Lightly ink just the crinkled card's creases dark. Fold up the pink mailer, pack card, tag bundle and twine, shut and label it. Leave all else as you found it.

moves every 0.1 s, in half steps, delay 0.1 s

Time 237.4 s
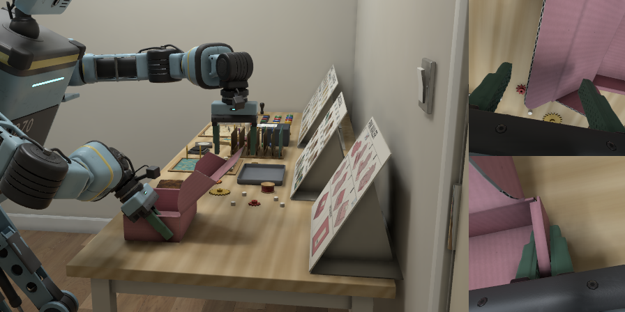C514 R465627571565576492487500401009e411570503 L505586606500600500401500511072e453535662

L500514500500500500466
L489510501500500497500
L482504503501500493485
L476502501499500482500
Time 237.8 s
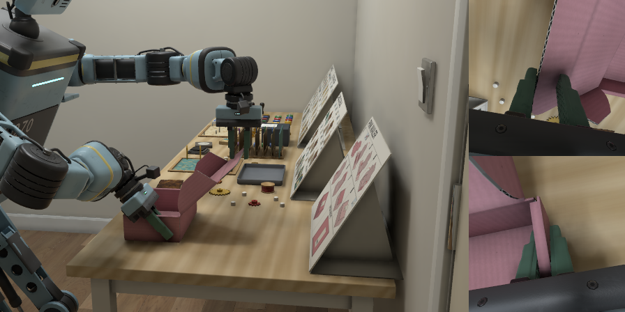C514 R465627571564576492487500401009e411570502 L506588606502600500401502511022e454536664

L474504500497500472500
L469510501496502463490e506490569
L462518500495502458490
L467522499494502454487
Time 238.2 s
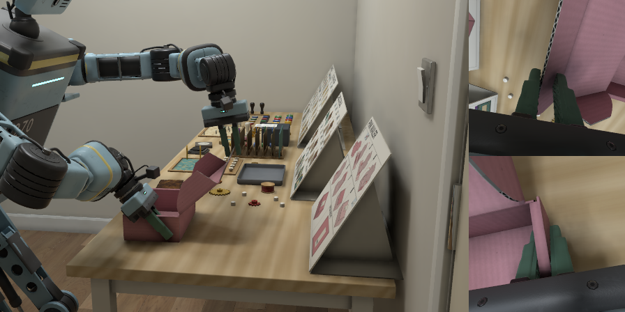C514 R465627571565576493488500401009e411570502 L502587607522598499403522510013e455534675

L480518499493502451500
L496514499493500448500
L497512500493500448500
L497510500493500448500
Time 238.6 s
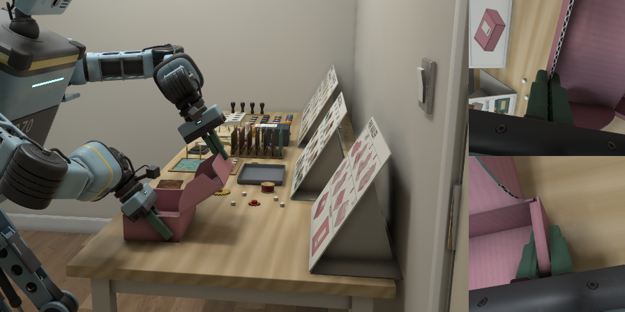C514 R465627571564576492488500401009e411570502 L497590607560580494421560509002e455536685

L497508500493500448500
L497508500493500448500e502522488
L500508500494500447500
L503510500494500447500
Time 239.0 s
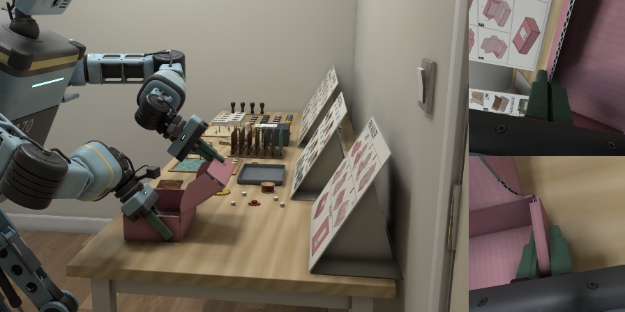C514 R465627571564576492487500401009e411571502 L496592607583555491446584506002e455540684

L503510500494500447500
R503510497499500492500 L500514500495500458500
hold
L499514502
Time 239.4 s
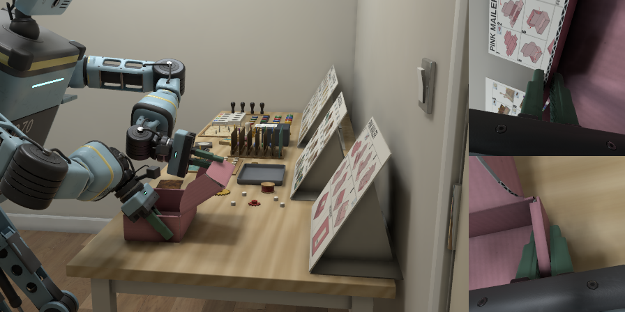C514 R465627571564576492487500401009e411571502 L496592606598519489481598502011e455547679

hold
L499512502502500510503
L502508501505500529500e502476514
L502500501506500543500e501462521
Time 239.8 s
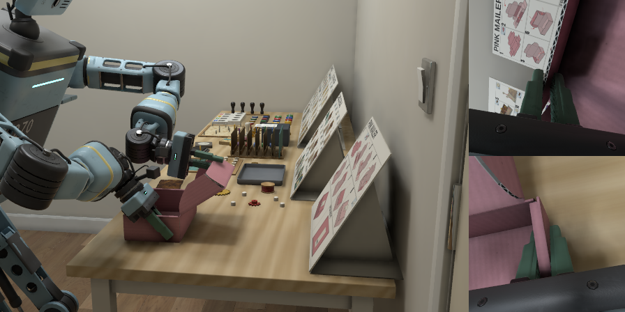C514 R465627571565576492487500401009e411571502 L496593606597522489478598502013e455547680

L502490501508500547500
L499488502508500547500
L497488500505500548500
R504510495 L498488499505500548530
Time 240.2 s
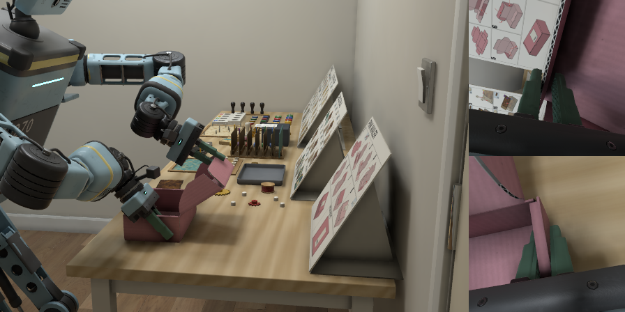C514 R465627571565576492487500401009e411570502 L496591607584553491447585507014e455539684

L503486500507500552500
L504486498507498552500e499470492
L504484498507498552500
L493472499505500542500
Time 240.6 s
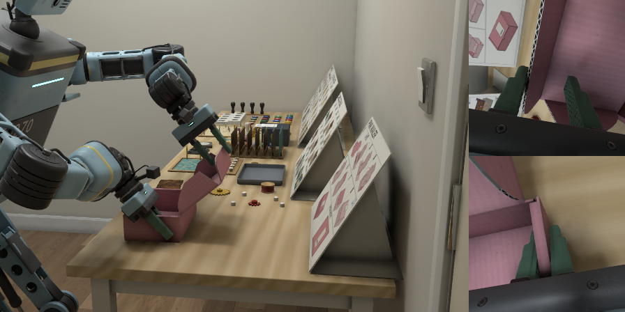C514 R465627571565576492487500401009e411571502 L496588607559581494420559509044e454533685

L476452501501500524500
L466440504501500508500
L465436505501500506500
L472452503
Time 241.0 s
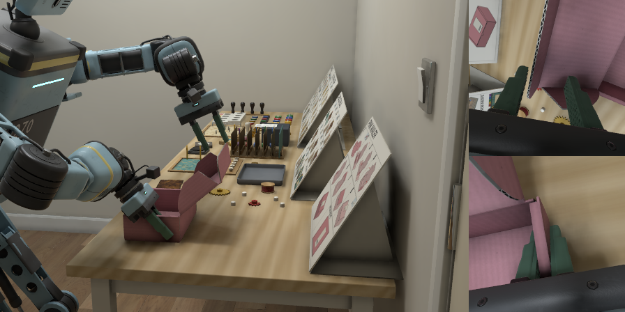C514 R465627571565576492487500401009e411571502 L491578607541591496409541510044e454528684

L489478501
L500498500502500501500
L503502500
hold
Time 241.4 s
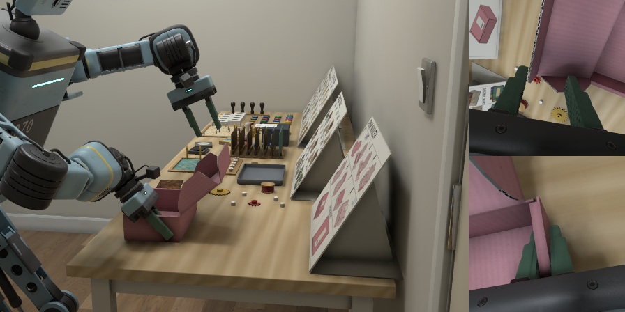C514 R465627571565576492487500401009e411571502 L488572607539592496409539510044e453525685

L484498513502500501516e496490517
L453492539501500506500e493488541
L432488559499500507500e488486562
L427490565501500508500
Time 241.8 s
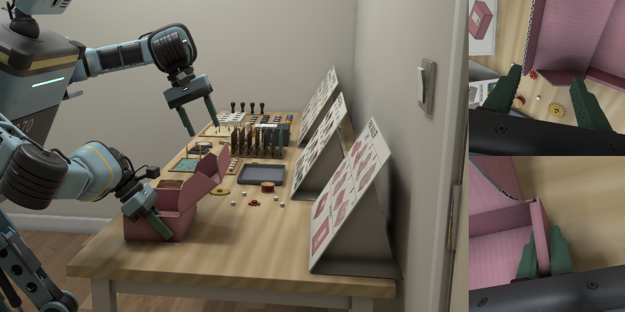C514 R465627571565576492487501401009e411570502 L483571611537593496408538511060e453523689

L427488565501500508500
L427488562501498508500
L443490549502498507500
L474496523
